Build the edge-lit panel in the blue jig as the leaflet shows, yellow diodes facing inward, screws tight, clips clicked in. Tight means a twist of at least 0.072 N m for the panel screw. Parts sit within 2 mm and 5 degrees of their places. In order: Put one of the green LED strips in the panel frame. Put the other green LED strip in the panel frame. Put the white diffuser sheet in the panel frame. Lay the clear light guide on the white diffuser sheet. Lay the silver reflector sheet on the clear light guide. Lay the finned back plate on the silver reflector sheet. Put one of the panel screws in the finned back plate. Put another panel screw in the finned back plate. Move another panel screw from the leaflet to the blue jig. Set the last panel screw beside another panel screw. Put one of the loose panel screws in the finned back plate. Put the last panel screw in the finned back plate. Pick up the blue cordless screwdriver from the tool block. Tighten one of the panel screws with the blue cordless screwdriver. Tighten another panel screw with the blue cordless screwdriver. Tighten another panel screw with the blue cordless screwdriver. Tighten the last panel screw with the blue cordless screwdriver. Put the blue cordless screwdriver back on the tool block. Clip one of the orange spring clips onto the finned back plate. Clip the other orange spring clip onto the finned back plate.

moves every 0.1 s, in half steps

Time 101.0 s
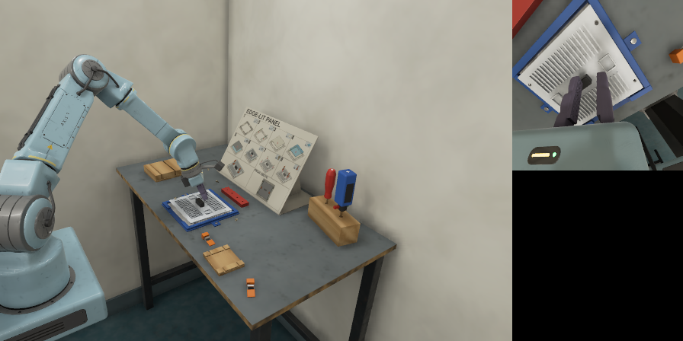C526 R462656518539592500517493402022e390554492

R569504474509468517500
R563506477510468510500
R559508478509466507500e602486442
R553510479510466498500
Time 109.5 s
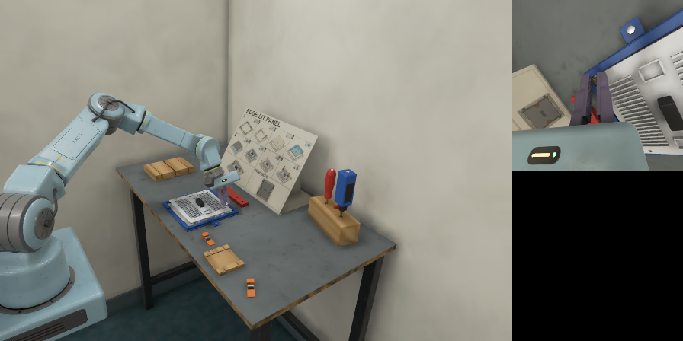C526 R478661517540585465409532475007e390584507

R483498521469484499500
R483498521468484501500
R483498519468484501500
R487498516468486501500
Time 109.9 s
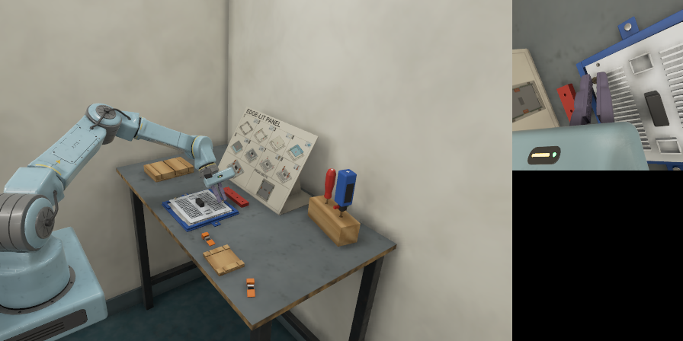C526 R474661521545575451413524457007e386593509

R488498514468486501500
R493498509468486501500e493550509
R495500507468488501500
R499502504466490502500
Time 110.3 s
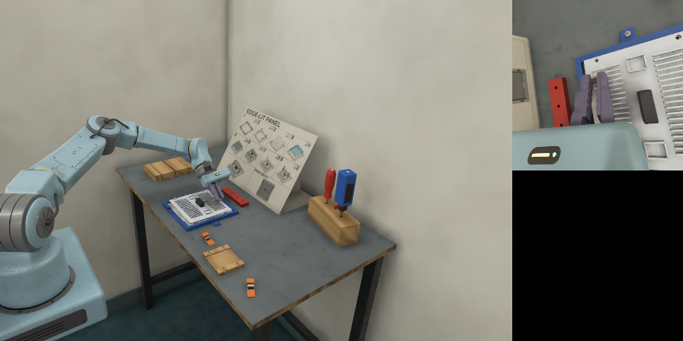C526 R472660524550562439418511444007e384602511

R502502498468492501500
R505510491480494501500e498540502
R508516488e494532501
R507512491
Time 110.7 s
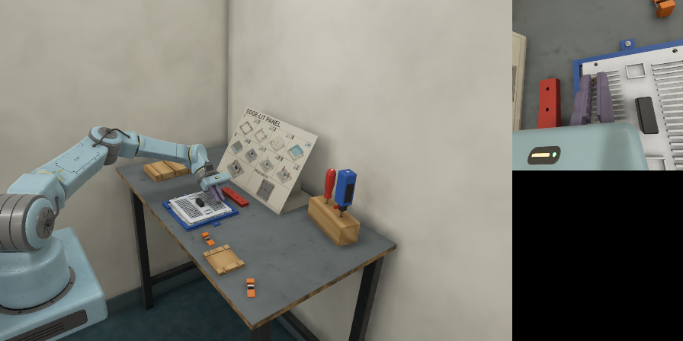C526 R473662523552552432420501439007e385611511

hold
hold
hold
R515502481
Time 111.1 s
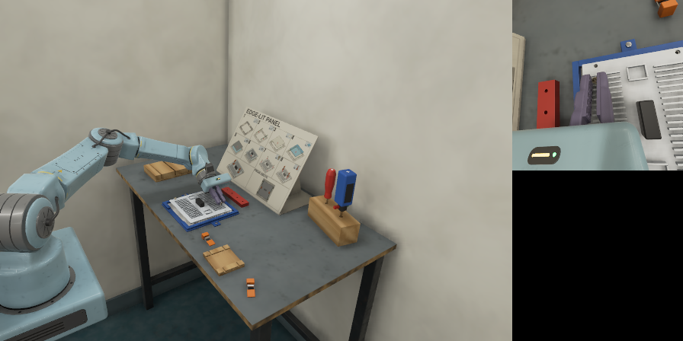C526 R474663522552552433420501439007e385611511

R528504463
R523506470
R510508488
R502512498
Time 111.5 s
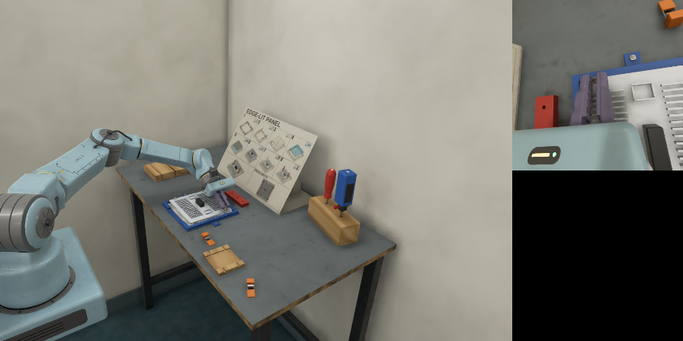C526 R478664517552552432420501440007e386611511

R500514498
hold
hold
R500500500
R500492500
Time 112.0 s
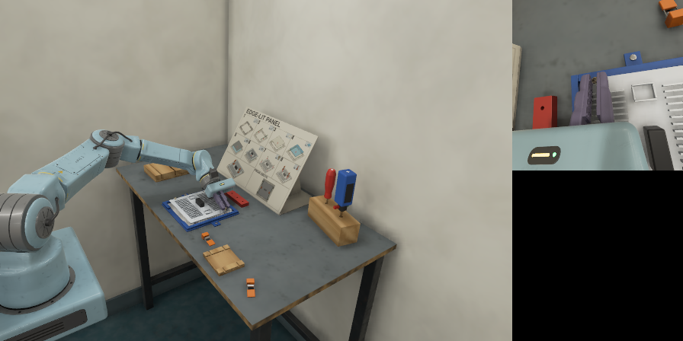C526 R478665517552552432420501439007e386612511

R502492502
R505498503
R505508503
R502512502
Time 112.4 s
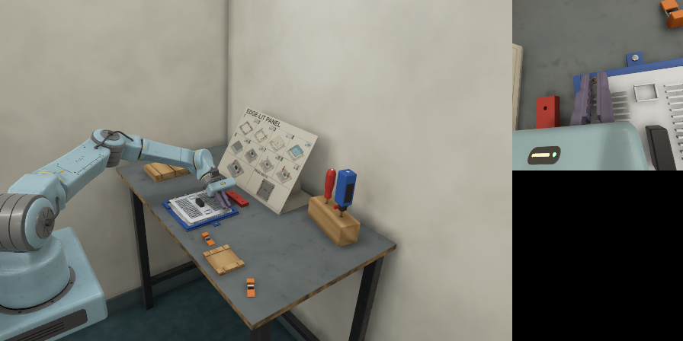C526 R479664517552552432420501440007e387612511

hold
hold
R498500500
R498496500
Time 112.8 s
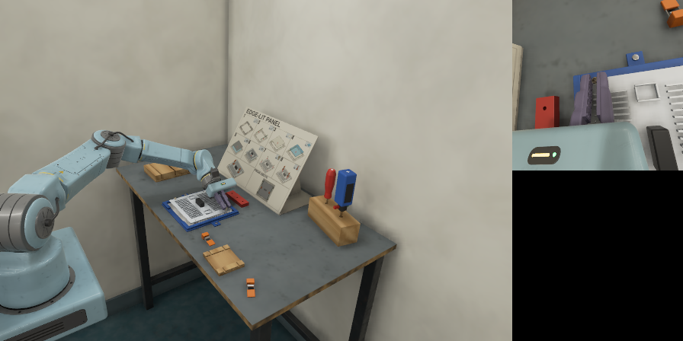C526 R479665517552552432420501440007e387612511

R496496499
R495498497
R497506496
R500510498
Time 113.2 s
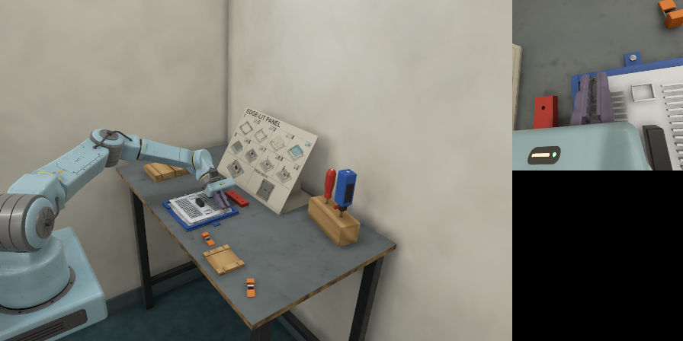C526 R478664517552552433420501439007e386612511

R500508500
hold
hold
R500502502
R502498502
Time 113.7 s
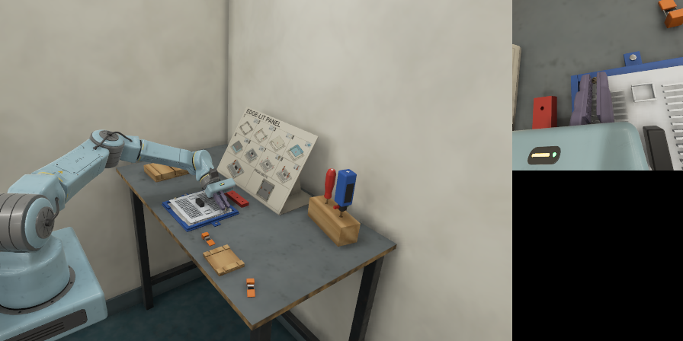C526 R478665517552552432420501439007e386613511

R502500502
R500504500
R500506500
R500504500
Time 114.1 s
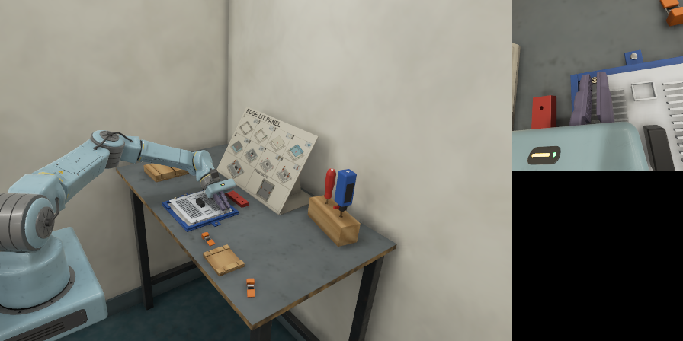C526 R478665517552552432420501439007e386613511

hold
hold
R500500500500500500510
R500500500500500500505
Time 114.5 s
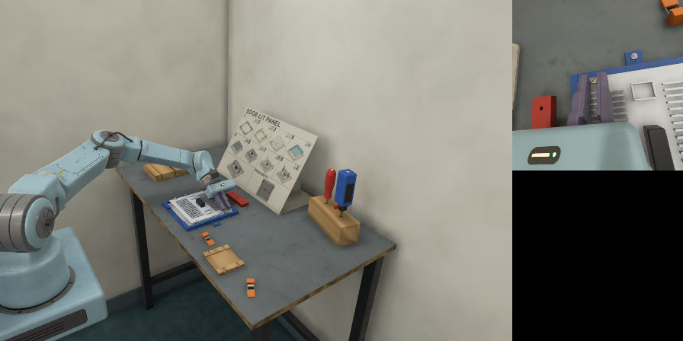C526 R478665517552552432420501440015e386613511

hold
hold
R500498500
R498488498
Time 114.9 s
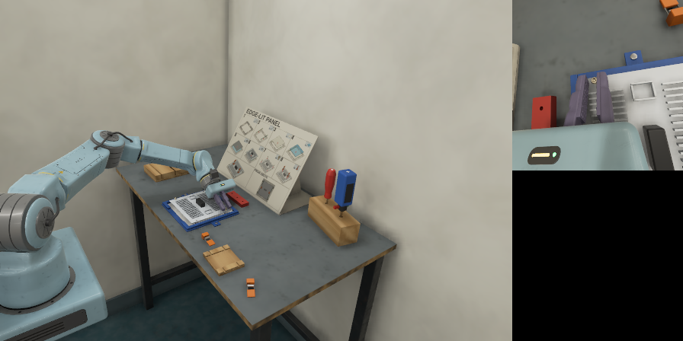C526 R478665517552552432420501440013e386613511

R495478497
R496482499
R500494500
hold
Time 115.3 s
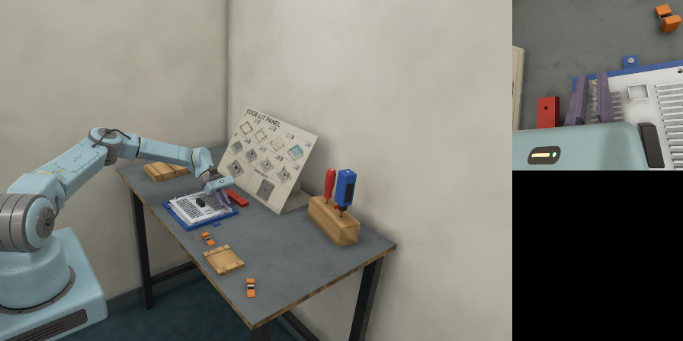C526 R478662516552552432420501440013e385611511

R500500500
R498500502500498500509
R499494508503490506500
R501488518504478510500e478486502
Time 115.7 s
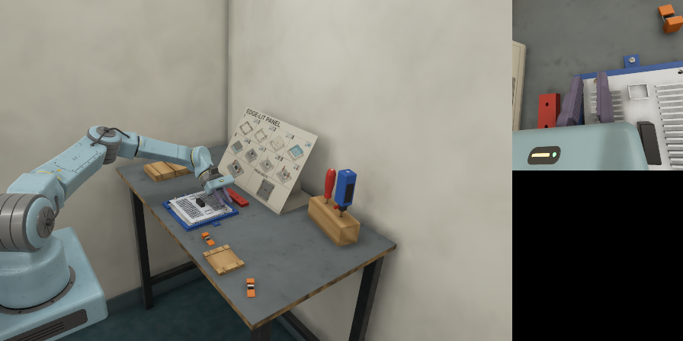C526 R478661518554555436424500435022e384609511

R500486536502470514500e476486500
R499488553498468514500e490484500
R501490565496468515500
R501492569496466515500
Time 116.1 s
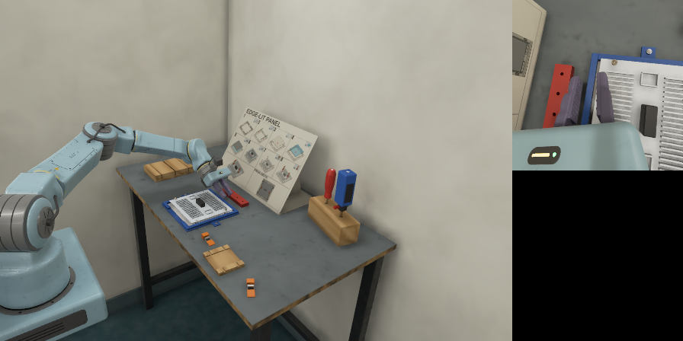C526 R478659529562560449442491419022e382606511

R500494571496466515500
R500498571494466515500e512504500
R498500573494466515500e512506498
R498500571496466515500
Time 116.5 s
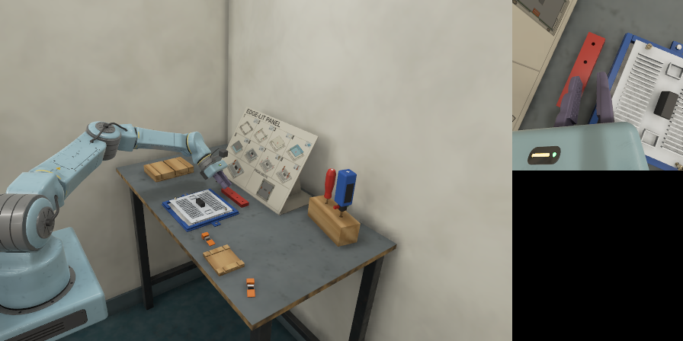C526 R477658545566565463466483408022e384606511

R496498570498466514500
R495500566498466514500
R492502562498466514500
R492502562498466514500
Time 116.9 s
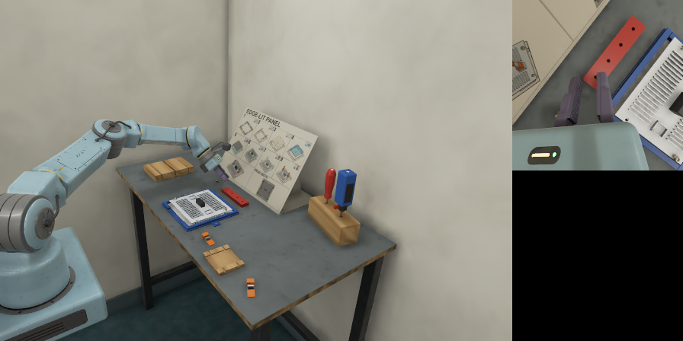C526 R476658559566572479492479403022e389604511

R492502560500466512500
R491502556502464512500
R489502553502464512500
R490502550502466512500
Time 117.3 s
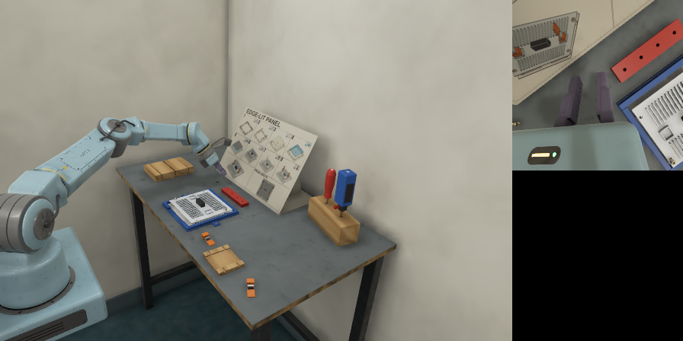C526 R474658571563577497520480404022e392603510

R490504548504466511500
R488504547506464511500
R487502543506464511500
R487502541506464509500
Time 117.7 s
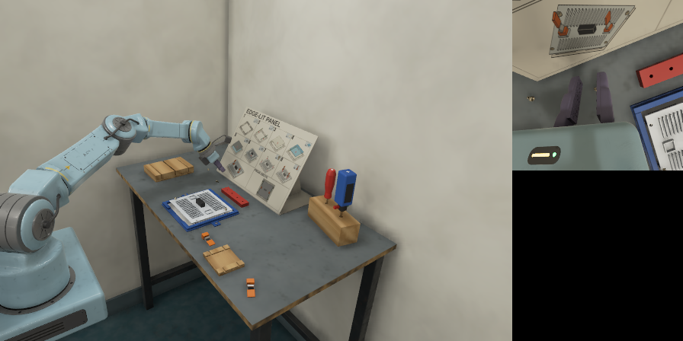C526 R471659581555582515546485412022e396600509

R484504537506464509500
R484504535507464507500
R487502533507464507500
R485502531507464507500
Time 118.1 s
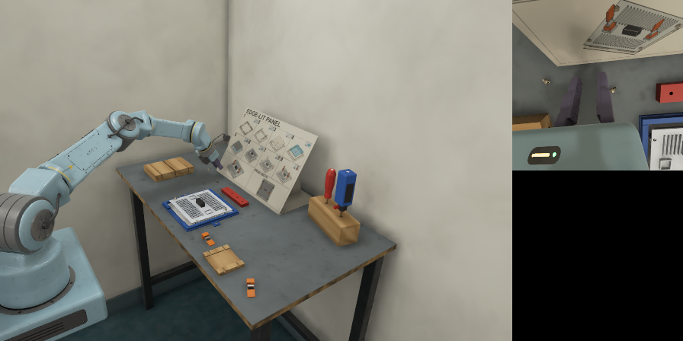C526 R468660589544583533569492428022e399597508

R485502531509464507500
R485502529509464505500
R484502527509464505500e538482487
R484500525511464504500
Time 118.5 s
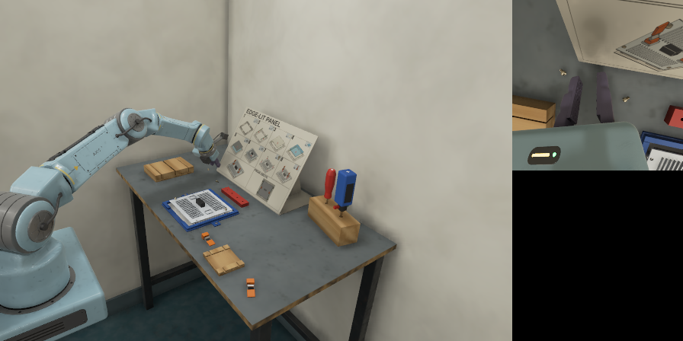C526 R464660595531582548585499448022e405593506

R486500523511464502500
R486502523510464500500
R485500521510464500500
R485500519512464500500
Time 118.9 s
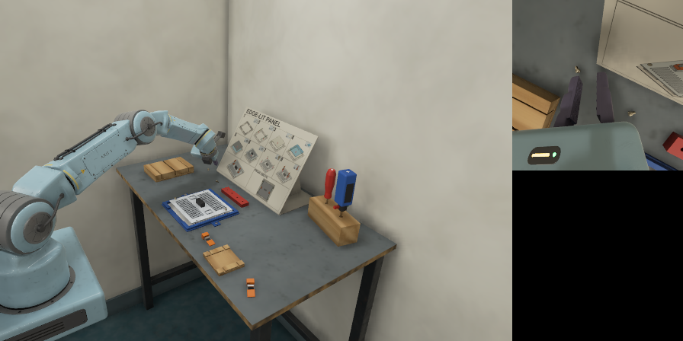C526 R461660600516578561596502472022e414592503

R485502519512464500500
R485502517512464500500
R485502517512464498500
R486500515511466496500
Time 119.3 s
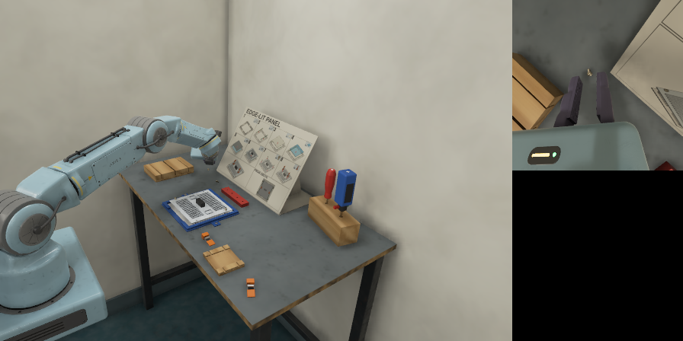C526 R457660603500572569600501499022e422595500

R490502512510472498500
R493500507506482499500
R496502503504490499500
hold
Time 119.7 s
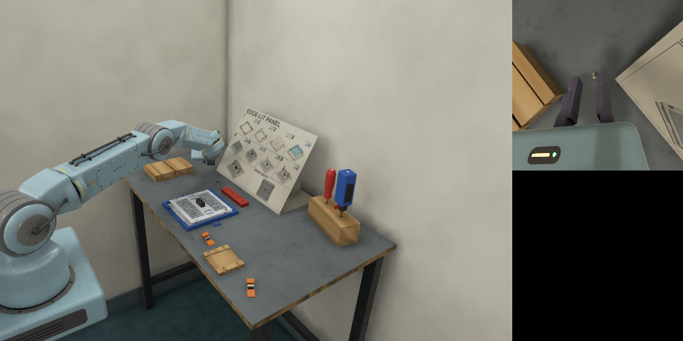C526 R456660605492569572599500511022e426599499

R500500500
hold
R498496500
R498472500
R498446500
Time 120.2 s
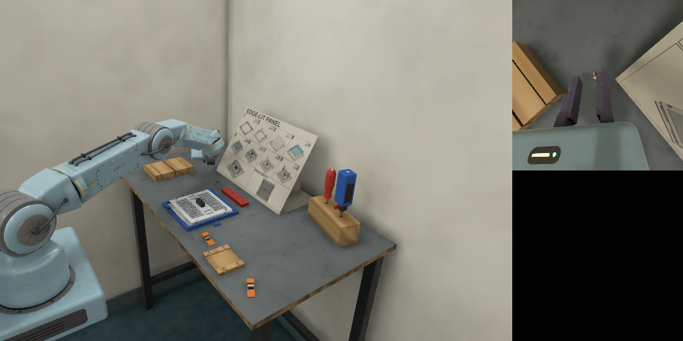C526 R456658605492569572599500511022e426598498

R498440500498500500500
R498454500
R498474500
hold
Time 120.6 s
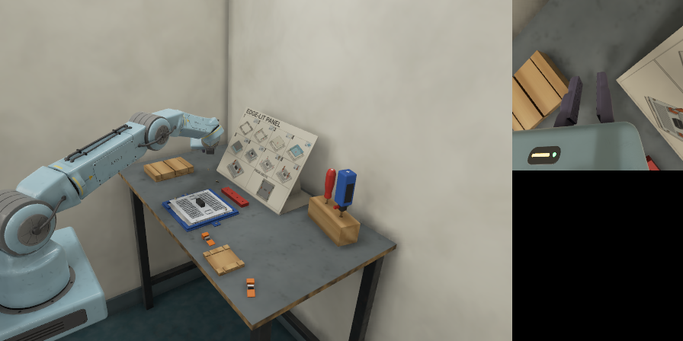C526 R455648605492569572599500511022e425591498

hold
hold
R500526502500500500504
R499552504
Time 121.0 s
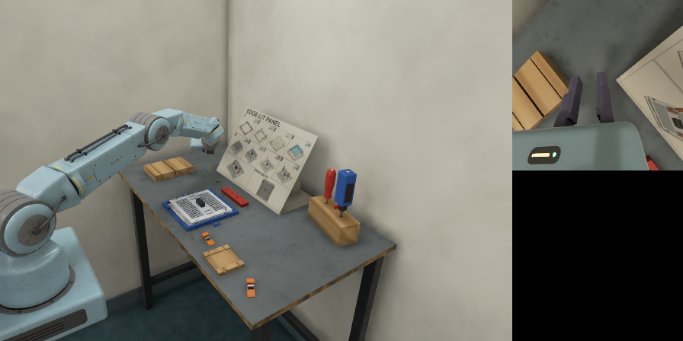C526 R456650605492569571599500511022e425593498

R497566507
R497560507502502500500
R499558506
R499556504
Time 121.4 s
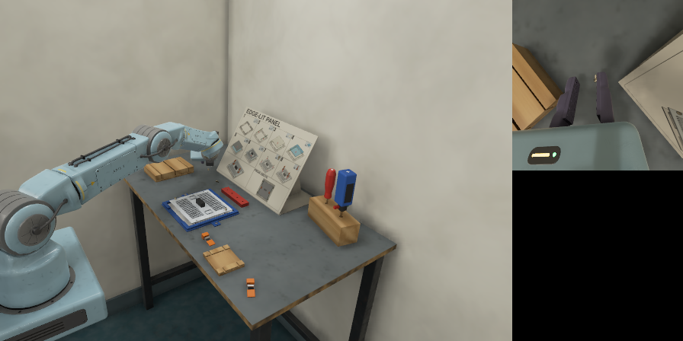C526 R455661606492569572599501510026e425604500

R496544503
R494526501
R496512501
hold
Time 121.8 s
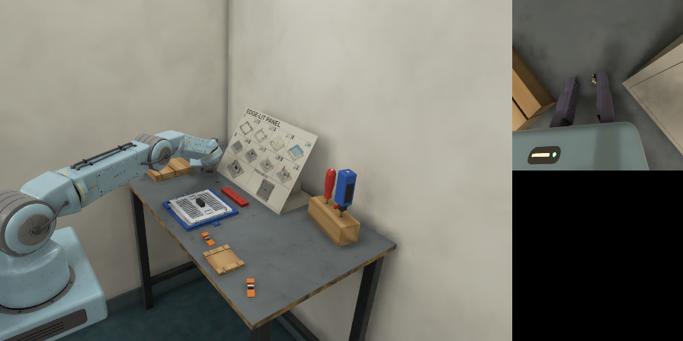C526 R454670606493569572600500510026e424609500

hold
R500502500500500500474
hold
hold
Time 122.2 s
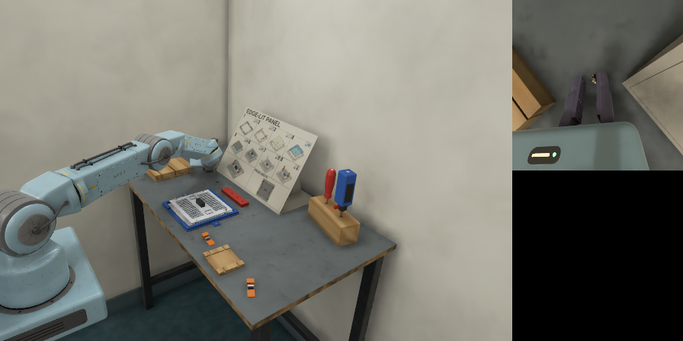C526 R454670606493569572600500510011e424609500

hold
hold
hold
R500500500
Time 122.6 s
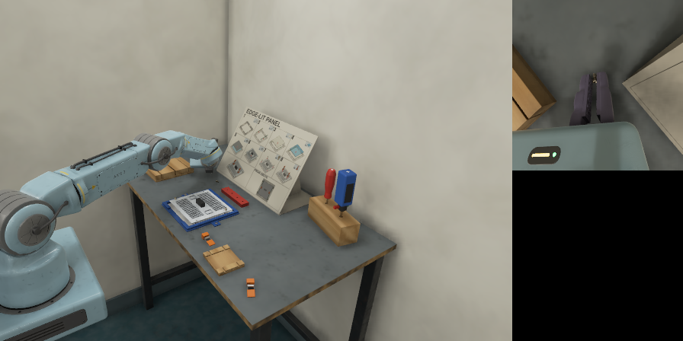C526 R454670606493569572600500510007e425609500

R500488500
R500470500500500498500
R501450494503500493500e509438490
R503440483505500491500
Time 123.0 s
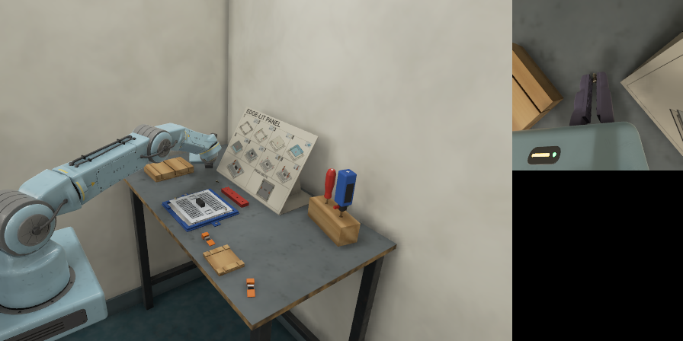C526 R454662606495568573599497510007e425602499

R504432463505500493500
R499438445
R494454430
R490474418496498503500
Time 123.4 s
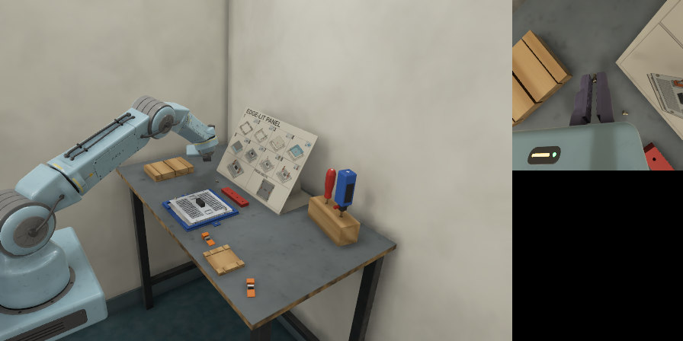C526 R454651593496567574599494510007e430579491

R482496408495498505500
R478516404495498507500
R475538411497498507500
R474552417497500507500
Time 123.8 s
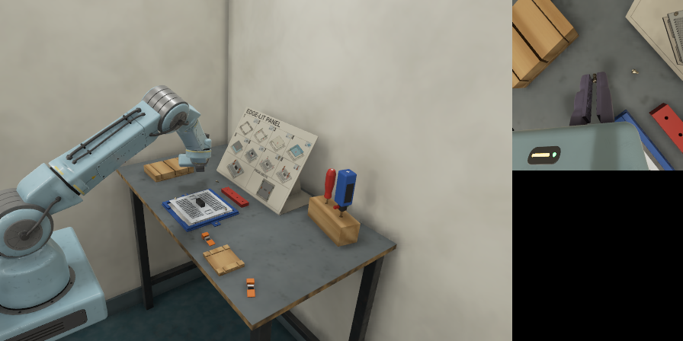C526 R449655573493569572599498511007e443569475

R477564435
R480570453500500502500
R489552473
R499528492
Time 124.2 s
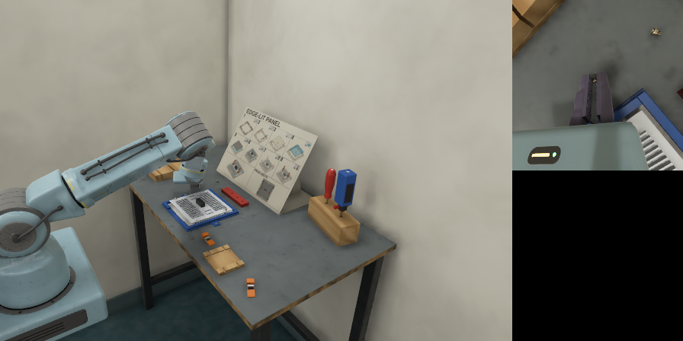C526 R446667564492569572599500511007e458582464

R498518500
R500518500
R502510500
hold
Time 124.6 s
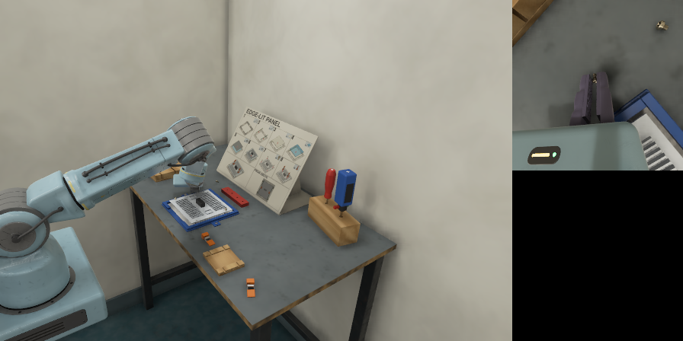C526 R446670564492569572599500511007e460585464

hold
R500500500500500500518
hold
hold
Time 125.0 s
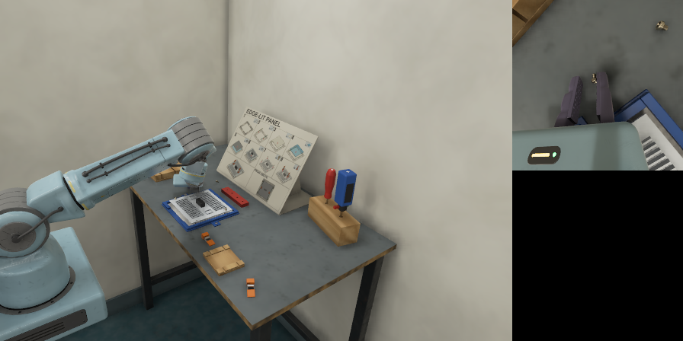C526 R446670564492569572599500511026e460585464

hold
R502498500
R506486497
R507472495
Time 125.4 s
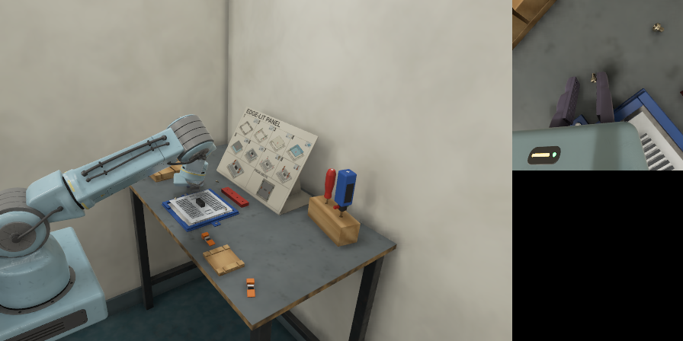C526 R447668564492569572599500511026e459584464

R508458488
R508450485
R506464489
hold
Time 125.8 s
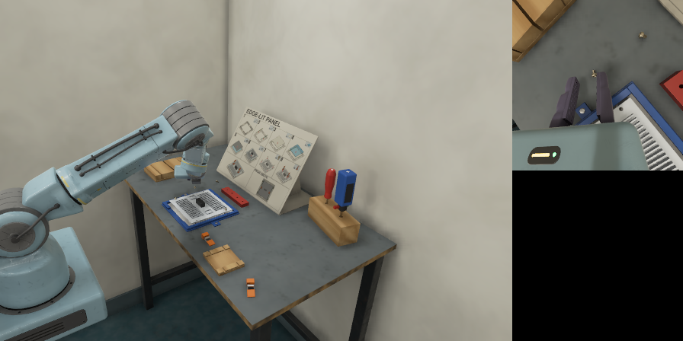C526 R448660562492569572599500511026e457574462

R500502500
hold
R500500500500502500496
R501504504495504507500
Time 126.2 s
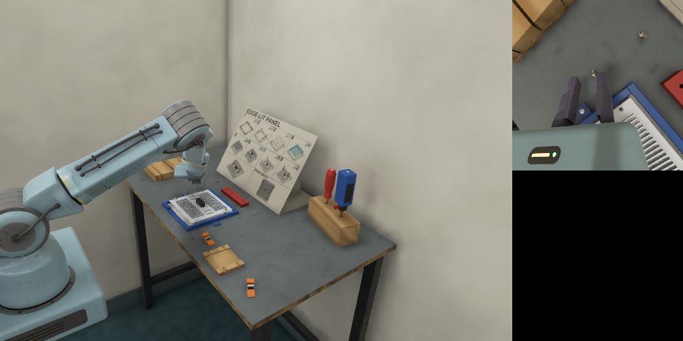C526 R448660562492570571600501510021e457574462

R499504506492506515500
R498502514489510520500
R502502514488514524500e446474550
R507496519490518522500e452482543
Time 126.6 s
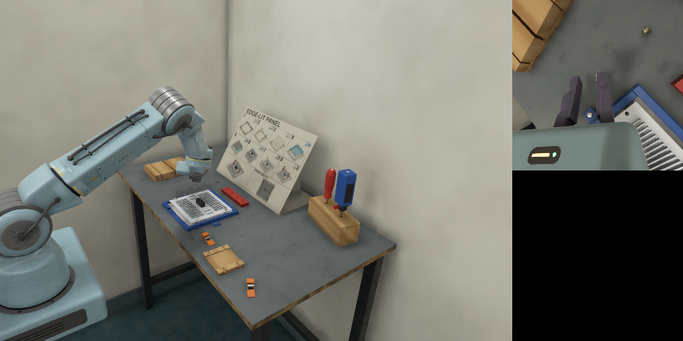C526 R448661565487573567599517501022e447568471

R515498516489522520500e454488540
R519498517488524514500
R527500516487526506500
R535502512486526498500
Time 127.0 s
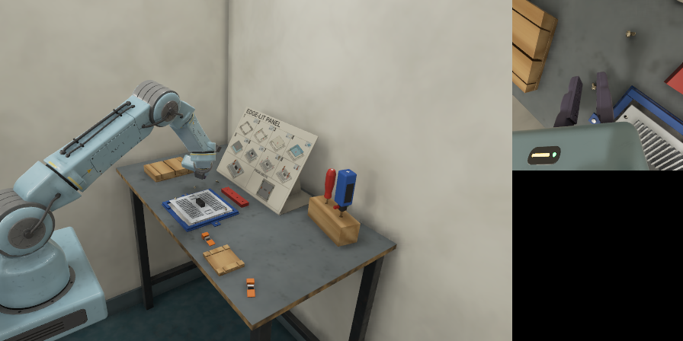C526 R454660568492578562595525481022e436566480

R534502510485524492500
R534504510482522489500
R534504510481522485500
R534506508483520483500
